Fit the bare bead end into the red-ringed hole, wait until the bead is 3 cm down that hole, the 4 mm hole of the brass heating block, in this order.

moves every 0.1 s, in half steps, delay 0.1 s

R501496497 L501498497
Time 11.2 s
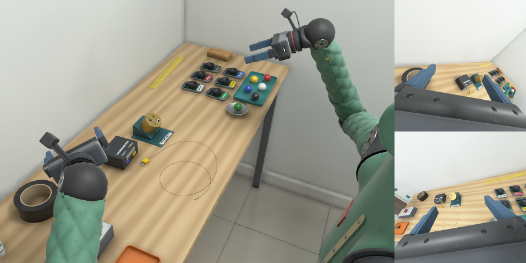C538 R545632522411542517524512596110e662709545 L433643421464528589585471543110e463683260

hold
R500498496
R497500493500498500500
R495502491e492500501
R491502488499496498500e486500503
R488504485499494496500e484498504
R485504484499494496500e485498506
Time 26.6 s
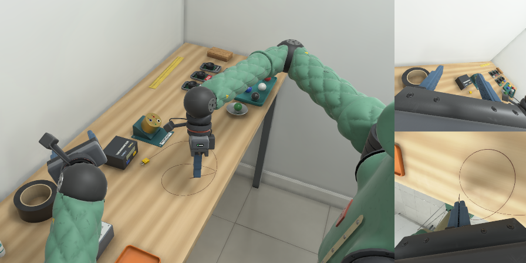C538 R507691446500594466495534594001e591649558 L433643421464528589585471543077e463683260

R495480510487530494500
R495478510485530495500 L502496499501500502491
R495480510485530495500e529500508 L502496499
R496480512485530495500 L506498500499500498492
R496480512485530495500 L517498506495502493500
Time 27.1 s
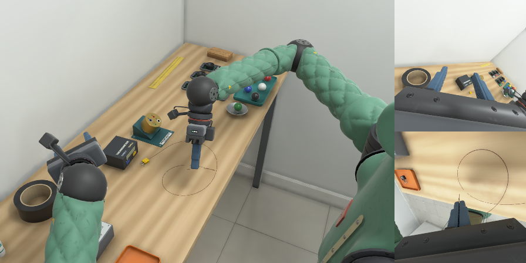C538 R505686449493589455523545586001e600649560 L433643421464528589585471543059e463683260

R495480510485530495500 L534498517492504490492
R495484510485530495500 L551500526487506483500
R496484512485530495500 L560502528483508479494
R494482513485530495500 L562500528483510479500
R494482513485530495500 L564500527483510479495
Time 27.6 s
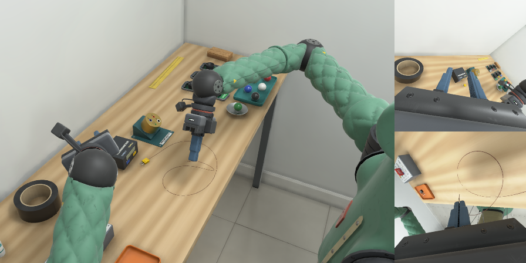C538 R504682452483583446548554569001e609650562 L443644426472540587583465543037e459679266

R495484510487530494500 L563500525483508479500
R495484510487530494500 L563502525482508477500
R494484511485530495500 L562504523482510477500
R494486511485530495500e525496503 L560504522483510479500
R494486511485530495500 L559504525482508477500
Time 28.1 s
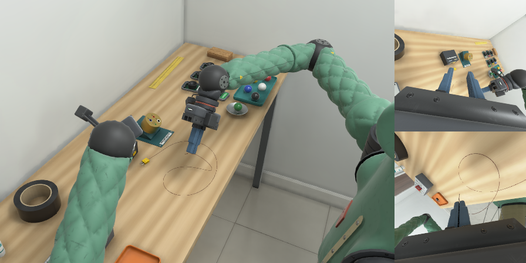C538 R502678456472576442567559545001e618650563 L459645433489557581579455542032e453674279

R495486508486530497500 L558504523482508477497
R495490510485530495500 L555512522483510479500
R495488508485530495500 L554512522483510479500
R495490508487528494500 L551512521483508479500
R495490508487530494500 L552516523484508476500
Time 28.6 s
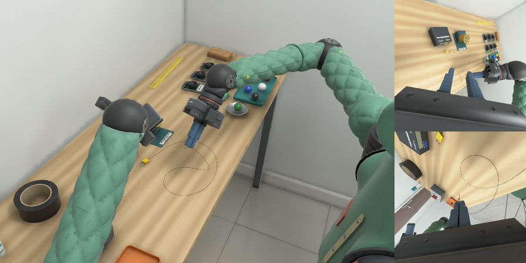C538 R500675459458570442579560515001e626649563 L475648440508570571572447544029e449670293

R495490508485530495500 L550520524484508476500
R496492506485530495500 L545524523483510479500
R496494506487530494500 L544528526483510479500
R496494506488528496500 L543532528483508479500
R498496505490522497500 L539540530487506483500
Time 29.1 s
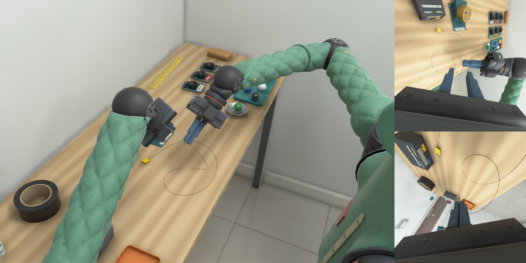C538 R499674462446565446582555485001e631649563 L488654447529577557564440548029e448672308

R499498503493516498500 L537544531491504488500
R499498498497508499500 L531536525495502493500
R501496497 L520526518
R501496497500500500500 L510514509
hold
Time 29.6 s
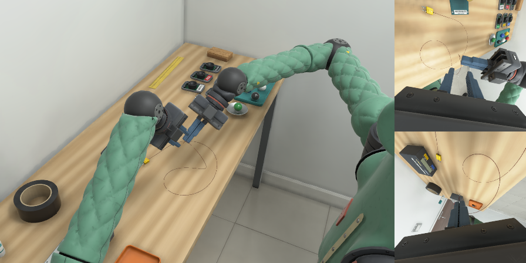C538 R498674463441563450580553472001e633649563 L496665455539578550559438551029e449677318

hold
hold
hold
hold
R500498494 L500494496
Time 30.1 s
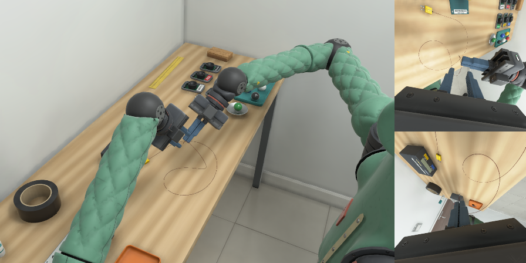C538 R498674463441563450580553471001e633649563 L497666455539578550560438551029e449678318

hold
R500496496 L502496495
hold
L501496497
hold
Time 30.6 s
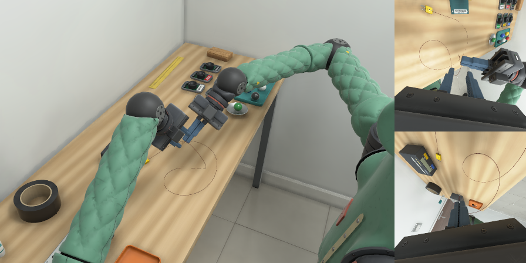C538 R498674463441563450580553472001e632649563 L497665455539577550559438551029e449678318

L501498497502500499495
L508504499
L517512500
L526522505
L527530509
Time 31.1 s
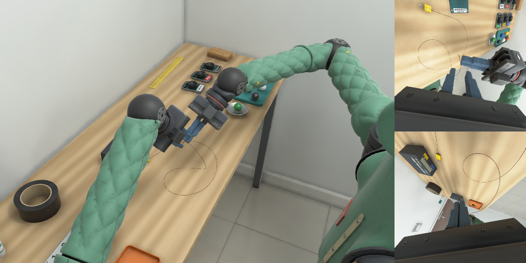C538 R498674463441563450580553472001e632649563 L498667455539577551559437550024e449679318

L521526509
L512518508
L506506504
hold
hold
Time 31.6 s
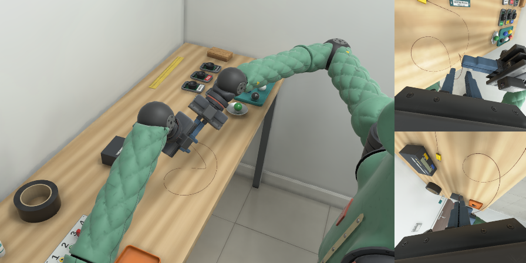C538 R498674463441563450580553472001e632649563 L503673458539577551559437550024e450683320

L501496497500500500484
hold
L501498497
hold
hold
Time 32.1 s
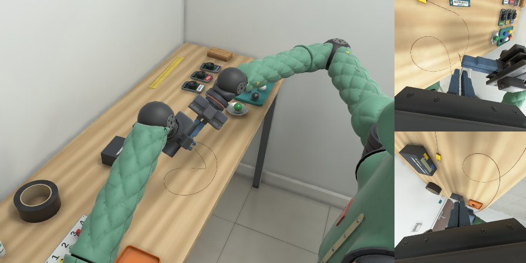C538 R498674463441563450580553472001e632649563 L503673458539577550559437550006e450683320

hold
hold
hold
L501496497500500500497
hold
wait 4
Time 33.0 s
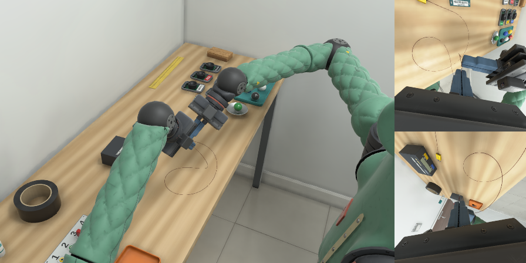C538 R498674463441563450580553472001e632649563 L503673458539577550559437550000e450683320

hold
hold
hold
hold
hold
